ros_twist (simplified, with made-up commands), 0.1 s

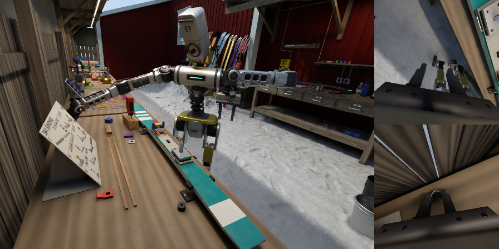R 490 -711 32, 31 -48 -82, -83 -55 0, 26. L 322 222 234, 0 0 -100, 1 -100 0, 50. Base. Camera 1209 271 515, -90 -25 -36, -29 95 6

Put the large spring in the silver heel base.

right_twist: {linear: {x: -0.014, y: -0.004, z: 0.246}, angular: {x: 0.18, y: 0.11, z: 0.20}}
right_gripper: {position: 0.000}
left_twist: {linear: {x: 0.000, y: 0.000, z: 0.000}, angular: {x: 0.00, y: 0.00, z: 0.00}}
left_gripper: {position: 0.050}
cmd_vel: {linear: {x: 0.000, y: 0.000}, angular: {z: 0.00}}
